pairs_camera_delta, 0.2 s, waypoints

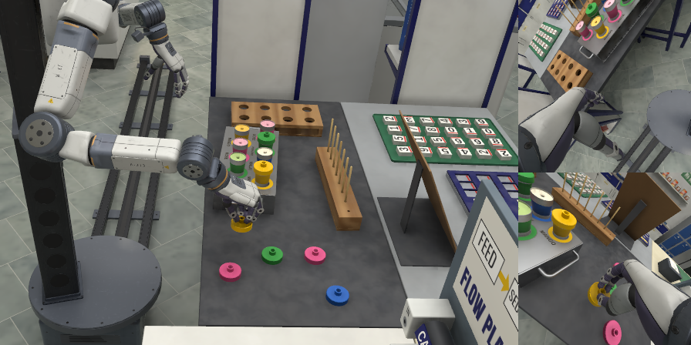R -44 106 1364, -5 79 61, 98 -9 20, 7, tips 16 38 122, 24 61 125, 6 60 123, -10 40 59, -21 40 53. L -298 -271 1797, -34 71 61, -89 -46 3, 96, tips 15 12 123, 21 -106 124, 4 -106 125, -13 -107 122, -28 -104 102. Base. Camera 953, 7 -82 -57

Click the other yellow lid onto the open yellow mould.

R: position x=+4 y=-39 z=-26 rotation rx=+0.1 ry=-0.1 rz=+0.1 grip=-7 thumb thumb_x=+1 thumb_y=+8 thumb_z=-2 index index_x=-1 index_y=-5 index_z=-1 middle middle_x=+0 middle_y=-4 middle_z=-1 ring ring_x=+0 ring_y=+1 ring_z=-1 little little_x=+0 little_y=+1 little_z=-1 | L: position x=+0 y=+0 z=+0 | base forward=+0 left=+0 turn_left=+0.0
